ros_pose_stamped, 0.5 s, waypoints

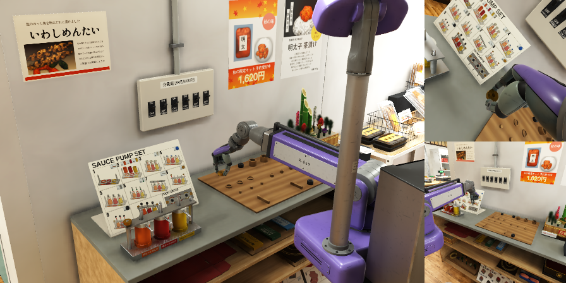R 586 268 186, 0 0 -100, 82 57 0, 6, tips 16 28 122, 16 65 123, 7 33 70, -8 29 64, -17 31 56. Base. Camera -859 899 925, 86 -35 -36, -38 -92 0
pose: {position: {x: 0.5858, y: 0.2680, z: 0.1864}, orientation: {x: 0.462, y: 0.887, z: -0.001, w: 0.003}}
gripper: {position: 0.0062}
thumb: {thumb_x: 0.0164, thumb_y: 0.0276, thumb_z: 0.1217}
index: {index_x: 0.0158, index_y: 0.0649, index_z: 0.1226}
middle: {middle_x: 0.0070, middle_y: 0.0327, middle_z: 0.0700}
ring: {ring_x: -0.0079, ring_y: 0.0287, ring_z: 0.0640}
little: {little_x: -0.0169, little_y: 0.0311, little_z: 0.0564}
base: {forward: 0.0000, left: 0.0000, turn_left: 0.000}

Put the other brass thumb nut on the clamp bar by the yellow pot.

pose: {position: {x: 0.5246, y: 0.3937, z: 0.1825}, orientation: {x: 0.370, y: 0.929, z: 0.001, w: 0.002}}
gripper: {position: 0.0000}
thumb: {thumb_x: 0.0181, thumb_y: 0.0466, thumb_z: 0.1155}
index: {index_x: 0.0185, index_y: 0.0463, index_z: 0.1175}
middle: {middle_x: 0.0070, middle_y: 0.0327, middle_z: 0.0696}
ring: {ring_x: -0.0087, ring_y: 0.0282, ring_z: 0.0627}
little: {little_x: -0.0161, little_y: 0.0311, little_z: 0.0577}
base: {forward: 0.0000, left: -0.0001, turn_left: 0.000}
